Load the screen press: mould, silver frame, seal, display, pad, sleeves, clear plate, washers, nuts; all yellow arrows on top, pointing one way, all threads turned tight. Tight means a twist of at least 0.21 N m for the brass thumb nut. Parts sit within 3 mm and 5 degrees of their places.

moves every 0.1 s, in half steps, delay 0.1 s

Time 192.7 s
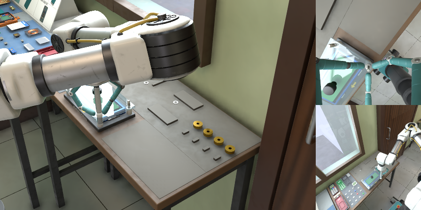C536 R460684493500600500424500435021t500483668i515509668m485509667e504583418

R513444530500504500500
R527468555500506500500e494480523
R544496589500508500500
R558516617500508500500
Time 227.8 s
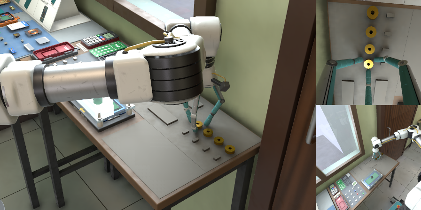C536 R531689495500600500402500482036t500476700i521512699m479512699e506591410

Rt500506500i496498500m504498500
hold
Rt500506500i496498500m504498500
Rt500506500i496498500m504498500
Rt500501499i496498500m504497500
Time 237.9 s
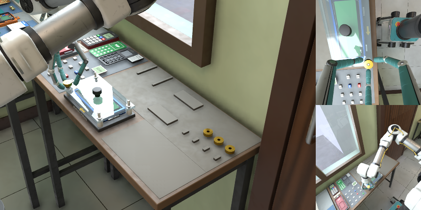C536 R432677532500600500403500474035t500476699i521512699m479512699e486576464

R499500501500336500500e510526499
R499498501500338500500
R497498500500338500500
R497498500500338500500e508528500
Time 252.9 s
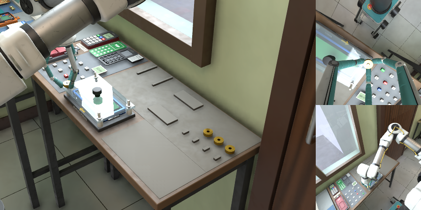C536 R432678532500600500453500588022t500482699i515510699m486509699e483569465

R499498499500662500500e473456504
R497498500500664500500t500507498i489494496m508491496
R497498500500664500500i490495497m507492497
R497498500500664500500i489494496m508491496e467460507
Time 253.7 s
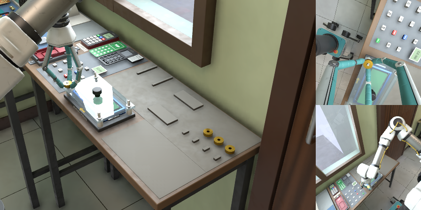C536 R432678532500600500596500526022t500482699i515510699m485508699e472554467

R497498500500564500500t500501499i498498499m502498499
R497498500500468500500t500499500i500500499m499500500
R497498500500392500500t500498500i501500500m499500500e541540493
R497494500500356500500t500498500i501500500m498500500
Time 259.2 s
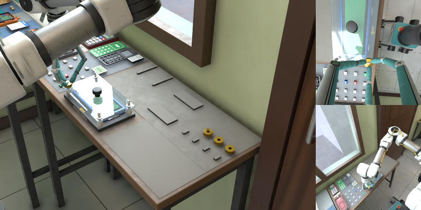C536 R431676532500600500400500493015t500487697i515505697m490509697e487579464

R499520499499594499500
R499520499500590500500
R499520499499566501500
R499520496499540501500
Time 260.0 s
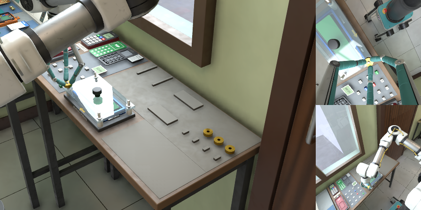C536 R432676533500600500410500544016t500487697i518502697m494511697e487576464

R497520494500458500500
R497520494499414499500e507524501
R497520494499378499500e510524499
R499520499500364500500e508526500
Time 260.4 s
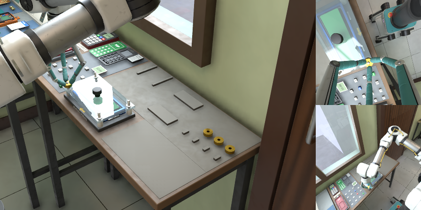C536 R431676532500600500400500510015t500487697i513506697m489508697e487578464

R499520501500358500500
R500520503500356500500
R497520503499356499500
R497520503499354499500e507526501
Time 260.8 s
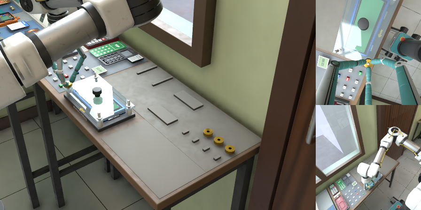C536 R432676532500600500422500437015t500487697i512507697m488508697e489581464

R497520503499354499500
R497520503499362499500
R497520503500400500500
R497520503500442500500
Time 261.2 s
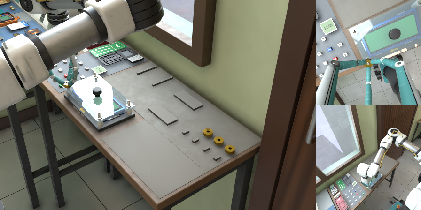C536 R432676532500600500485500401015t500487697i512507697m488508697e489584464

hold
R496520501
hold
hold
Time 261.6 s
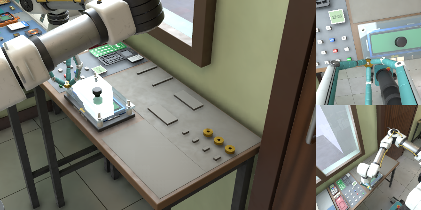C536 R432676532500600500496500400015t500487697i512507697m488508697e489585464

R496520501500528500500
R496520501500556500500e500500500
R496520501500578500500e499498501
R499520501500588500500e499498501
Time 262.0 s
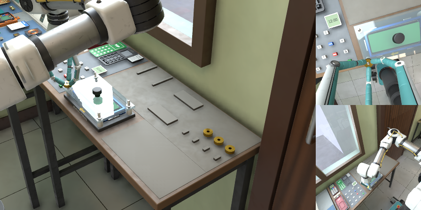C536 R432676532500600500475500403015t500487697i513506697m488508697e489583464

R499520501499592501500e499500501
R499520501499592501500e499500501
R499520501500592500500e500494497
R499520501500592500500
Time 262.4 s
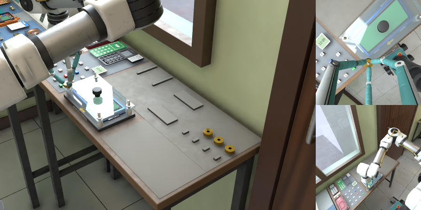C536 R432676532500600500432500427015t500488697i513506697m488509697e488582464

R499520501500594500500
R499520501500594500500
R499520501500594500500
R499520501500592500500e496492501
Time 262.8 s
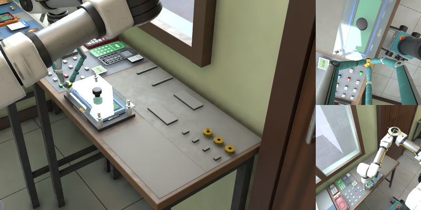C536 R432676532500600500405500468015t500487697i514506697m489509697e488580464

R499520501500592500500
R499520501499594499500
R500520500499594499500
R500520500500590500500
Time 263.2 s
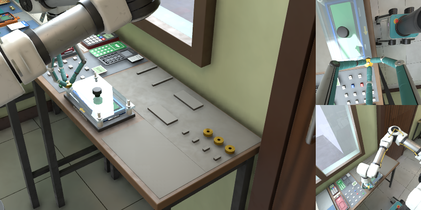C536 R431676532500600500402500518015t500487697i515504697m491509697e487578465

R499520499500566500500
hold
hold
hold
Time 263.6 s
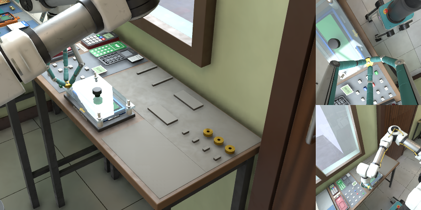C536 R432676533500600500410500543016t500487697i517502697m493511697e487577464

hold
hold
R499520496500460500500e506510497
R499520496500414500500e507518499
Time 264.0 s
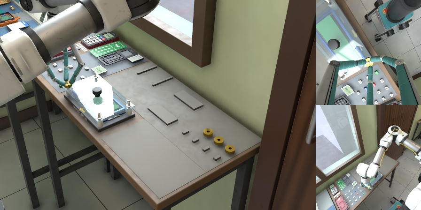C536 R432676532500600500408500540016t500487697i517503697m492510697e487577464

R499520496500380500500e511528497
R499520499499364499500e511532500
R500520500499358499500e508532503
R500520500499356499500e508528500
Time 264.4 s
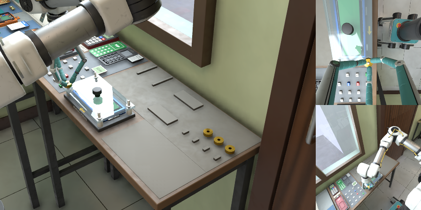C536 R431676532500600500404500472015t500487697i515505697m490509697e488580464

R500520500499356499500e508528500
R500520500499356499500e508530500
R500520500499354499500e508530500
R500520500500362500500e507526499
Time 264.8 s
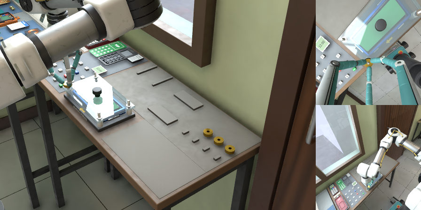C536 R431676532500600500453500412015t500487697i514505697m490509697e489583464

R499520501500398500500e507524499
Re504520501
R499520501
hold
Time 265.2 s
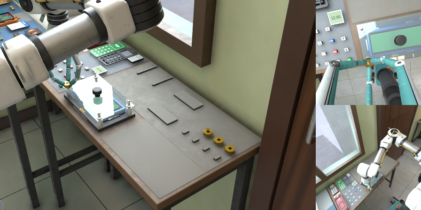C536 R432676532500600500495500400015t500488697i514505697m489509697e489584464

hold
hold
R499520501500528500500
R499520501500556500500
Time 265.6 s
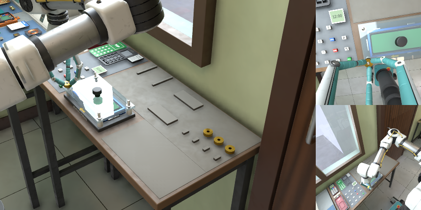C536 R431676532500600500494500400015t500488697i514505697m490509697e489584464

R499520501500578500500e499502501
R499520501499588501500e497500503
R499520501499592501500e497498503
R499520501499592501500e499500501
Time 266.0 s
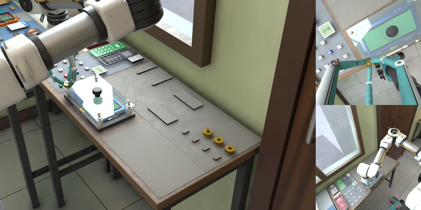C536 R431676532500600500452500412015t500488697i515505697m490509697e489583464

R500520500500592500500e499500501
R500520500500592500500e499496499
R500520500500594500500
R500520500500594500500
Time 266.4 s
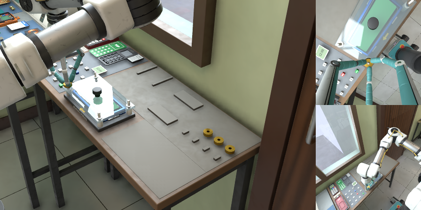C536 R431676532500600500416500446015t500488697i515505697m490509697e488581464

R500520500500594500500
R500520500500592500500e499498501
R500520500500592500500e496496504
R500522500500592500500e496496504
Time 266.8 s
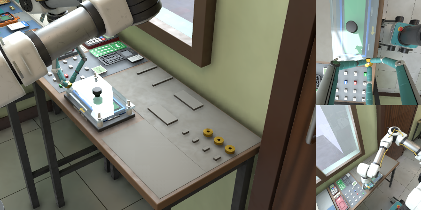C536 R431676532500600501400500493015t500488697i515505697m490509697e488579464

R500522500499594501500e496492501
R500522500499588501500e497498503
R499522499499566499500
hold
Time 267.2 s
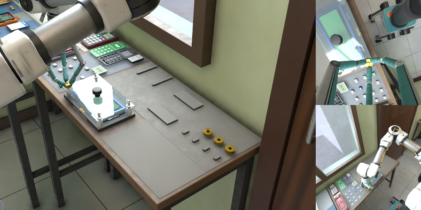C536 R432676532500600500407500538015t500487697i515504697m490509697e487577464

hold
R499520499
hold
hold
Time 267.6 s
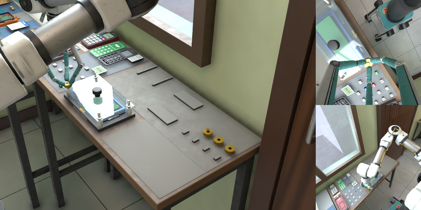C536 R432676532500600500410500544015t500487697i515504697m490509697e486576464

R499520499500458500500
R499520499500414500500
R499520499500378500500e513534499
R500520500499362499500e510532501
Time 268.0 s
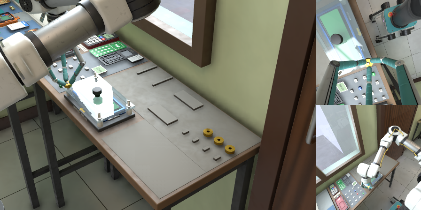C536 R431676532500600501401500510015t500487697i514505697m490509697e488579464

R500520500499358499500e507532504
R500520500499356499500e508534503
R500520500499356499500e508530500
R500520500499354499500e508528500
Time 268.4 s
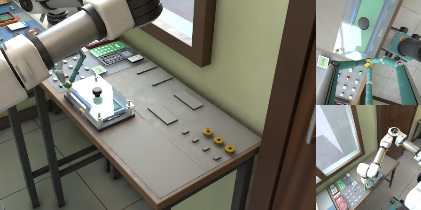C536 R431676532500600500423500437015t500488697i514505697m490509697e489582464

R499520501499354499500e508528500
R499520501500362500500e508532500
R499520501500400500500e508524497
R499520501500442500500
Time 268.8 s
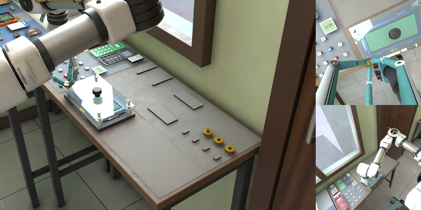C536 R432676532500600500485500401015t500488697i514505697m489509697e490585464

hold
hold
hold
hold
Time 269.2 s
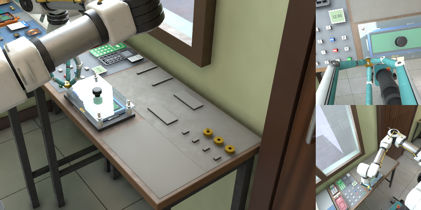C536 R432676532500600500497500400015t500488697i514505697m489509697e490585464

R499520501500528500500
R499520501500556500500
R499520501500578500500
R499520501500588500500e500498500
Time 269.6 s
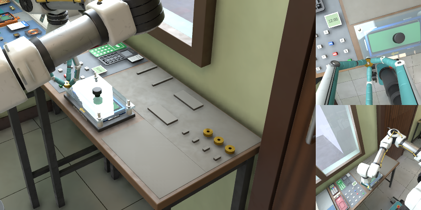C536 R431676532500600500475500403015t500488697i514505697m490509697e489585464

R499522501500592500500e499498501
R499522501500592500500e497498503
R499522501499592501500e499498501
R500522500499594501500e499494499
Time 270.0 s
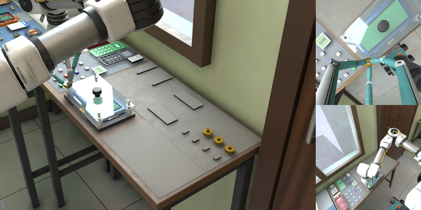C536 R431676532500600500432501427015t500488697i515505697m490509697e489582464

R500522500499594501500e499494499
R500522500500594500500e499500501
R500522500500592500500
R500522500500592500500
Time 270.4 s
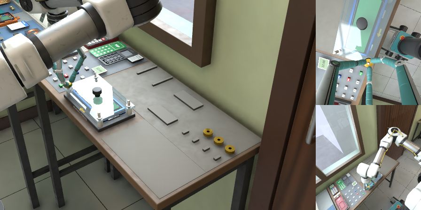C536 R431676532500600500405500468015t500488697i515505697m490509697e488580464

R500522500500592500500e497494500
R500522500499594499500
R499522499499594499500
R499522499500588500500
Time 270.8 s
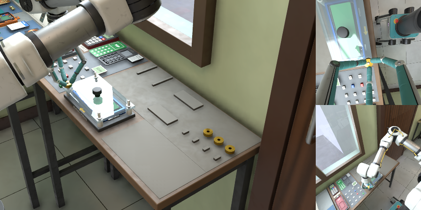C536 R431676532500600500402500518015t500487697i515505697m490509697e487578464

R500522500500566500500
hold
hold
hold
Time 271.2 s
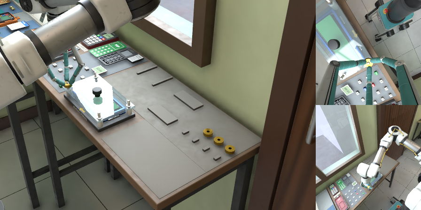C536 R432676532500600500410500544015t500487697i515505697m490509697e487577464

hold
hold
R499522499499458499500e504512501
R499522499499412499500e508522500
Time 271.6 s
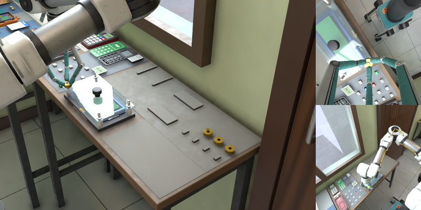C536 R432676532500600500408500540015t500487697i514505697m490509697e487577464

R499522499499378499500e508530503
R500522500497362500500e511532500
R500522500497358500500e511532500
R500522500500356500500e511530497
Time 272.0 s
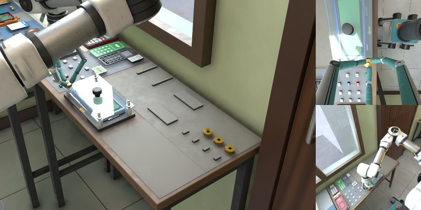C536 R431676532500600500404500471015t500488697i514505697m490509697e488580464

R500522500500356500500
R500520500500354500500
R499520501499354499500
R499520501499362499500e507528501
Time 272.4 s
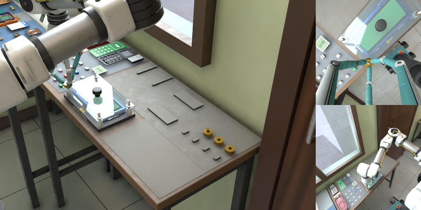C536 R432676532500600500454500411015t500488697i514505697m489509697e489584464

R499522501500400500500e506522500
R499522501500442500500
hold
hold
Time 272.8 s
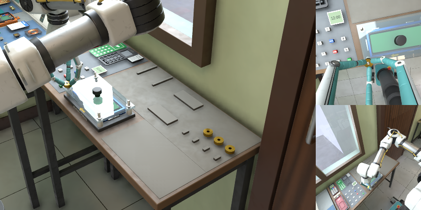C536 R432676532500600500495500400015t500488697i514506697m489509697e490585464

hold
hold
R499522501500528500500
R499522501500556500500
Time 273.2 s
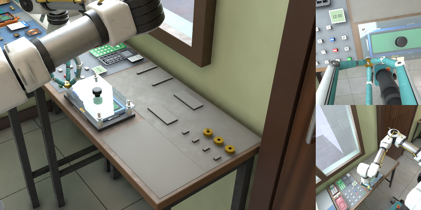C536 R432676532500600500494500400015t500488697i514505697m489509697e490585464

R499522501500578500500
R499522501500588500500e500500500
R499522501499592501500e497498503
R499522501499592501500e499492499
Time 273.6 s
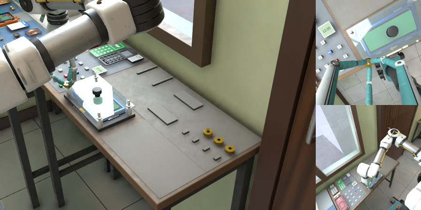C536 R431676532500600500452500412015t500488697i514505697m490509697e489584464

R499522501500594500500e499498501
R499522501500594500500e499500501
R500522500500594500500e499500501
R500522500499592501500e499494499
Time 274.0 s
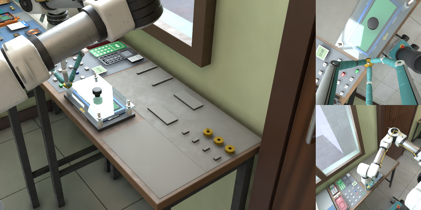C536 R431676532500600500416500446015t500488697i515505697m490509697e488582464

R500522500500592500500e497494500
R500522500500592500500
R500522500500594500500
R500522500500594500500
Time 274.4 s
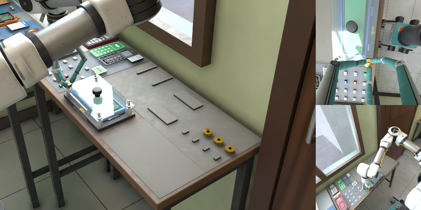C536 R431676532500600501400500493015t500488697i515505697m490509697e488579464

R500522500497594500500e499496501
R497522500499588499500e496494504
R499522499499564499500e497496503
R499522499500538500500
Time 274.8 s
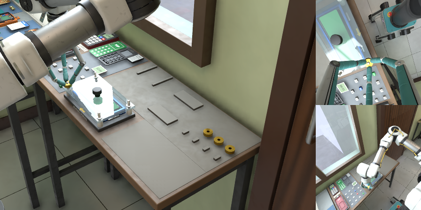C536 R432676532500600500407500538015t500487697i515504697m490509697e487577464

hold
hold
hold
hold
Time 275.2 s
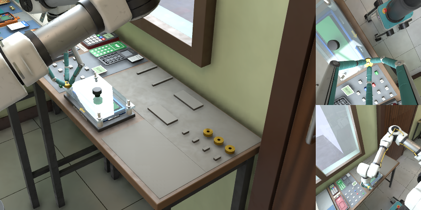C536 R432676532500600501410500544015t500487697i515505697m490509697e487577464

R499522499499458499500
R499522499499412499500
R500522500499378499500e508530503
R500522500497362500500e511532500
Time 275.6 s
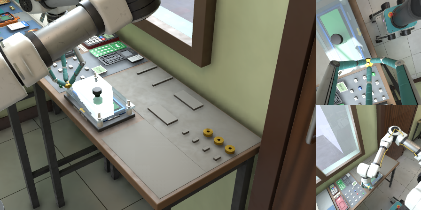C536 R431676532500600500400500510015t500487697i514505697m490509697e488579464

R500522500499358499500e508532503
R500522500499356499500e510534501
R500522500500356500500e511532497
R500522500500354500500e508532500
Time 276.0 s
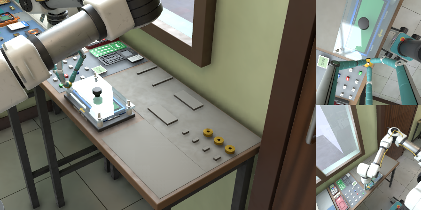C536 R431676532500600500423500437015t500488697i514505697m489509697e489582464

R499522501499354499500e508530500
R499522501499362499500e508530500
R499522501499400499500e507522499
R499522501500442500500
